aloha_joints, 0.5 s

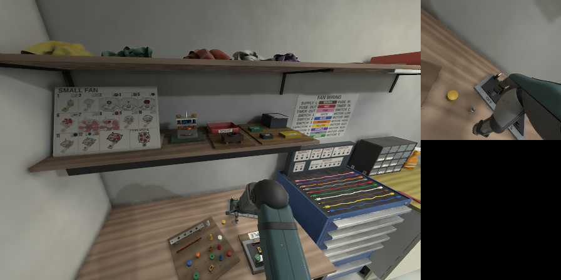R joints 3 49 99 -5 0, 675 -21 71, 0 0 -100, 100 -6 0, 48, tips 15 4 125, 15 89 126, 6 43 74. Torso joints 704. Base. Camera 33 169 872, 92 -4 -39, -4 -100 0
[0.059, 0.861, 1.722, -0.090, -0.001, 0.50, 0.015, 0.004, 0.125, 0.015, 0.089, 0.126, 0.006, 0.043, 0.074, 0.704, 0.000, 0.000, 0.000]

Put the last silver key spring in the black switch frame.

[0.041, 0.940, 1.692, -0.140, -0.001, 0.22, 0.015, 0.021, 0.125, 0.015, 0.068, 0.126, 0.006, 0.043, 0.073, 0.704, 0.000, 0.000, 0.000]
